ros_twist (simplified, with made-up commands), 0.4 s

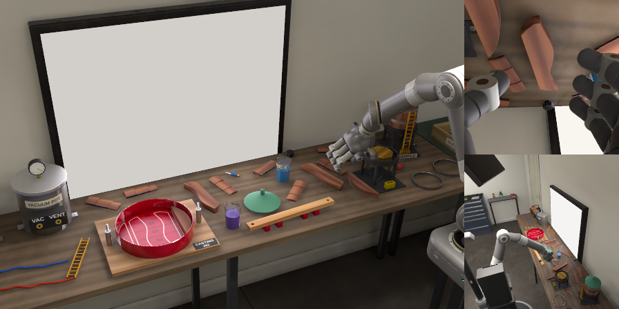R 131 -581 143, 10 -41 -91, 99 4 9, 69, tips 0 -47 175, 30 45 178, 0 45 178, -30 45 178. Base. Camera 1235 875 1226, -34 -79 -51, -92 40 1

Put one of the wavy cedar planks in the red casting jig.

twist: {linear: {x: 0.015, y: -0.085, z: -0.067}, angular: {x: 0.35, y: 0.06, z: 0.00}}
gripper: {position: 0.059}
thumb: {thumb_x: 0.000, thumb_y: 0.013, thumb_z: 0.000}
index: {index_x: 0.000, index_y: -0.010, index_z: 0.000}
middle: {middle_x: 0.000, middle_y: -0.013, middle_z: 0.000}
ring: {ring_x: 0.000, ring_y: -0.012, ring_z: 0.000}
cmd_vel: {linear: {x: 0.000, y: 0.000}, angular: {z: 0.000}}
